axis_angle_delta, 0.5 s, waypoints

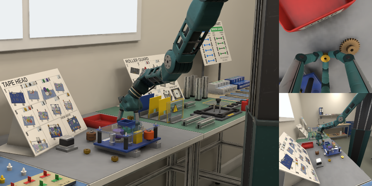R 375 -385 866, 0 0 -100, -99 -12 0, 20, tips 0 -18 152, 15 9 152, -17 10 152. Base. Camera 201 1552 1401, 7 -98 -19, -100 -8 3

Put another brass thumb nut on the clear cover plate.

position: -0.7 0.9 5.9; gripper: 0.5; thumb: 0.0 0.8 -0.4; index: -1.1 -0.6 -0.6; middle: 1.2 -0.7 -0.6
base: 0.0 0.0 0.0
